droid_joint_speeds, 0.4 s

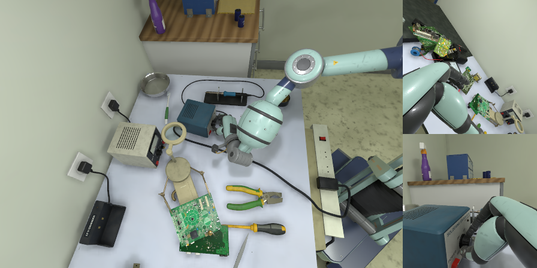R joints 69 53 -104 68 -142 108 -2, 482 -635 48, 14 -71 -69, -77 -52 38, 10, tips 14 29 124, 16 63 125, 6 44 64, -10 42 57. L joints 48 36 -28 120 64 -66 98, 544 54 363, 1 -96 -29, -96 -9 28, 96, tips 15 12 123, 21 -106 124, 4 -106 125, -13 -107 122. Torso joints 357. Camera 717 -281 734, -20 -44 -87, -81 58 -10

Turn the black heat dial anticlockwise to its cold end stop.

[0.04, 0.00, -0.07, 0.01, 0.05, -0.02, 0.03, 0.88, -0.002, -0.011, 0.002, -0.003, 0.013, 0.002, 0.000, 0.000, 0.000, 0.000, -0.002, 0.001, 0.00, 0.00, 0.00, 0.00, 0.00, 0.00, 0.00, 0.00, 0.000, 0.000, 0.000, 0.000, 0.000, 0.000, 0.000, 0.000, 0.000, 0.000, 0.000, 0.000, -0.001]
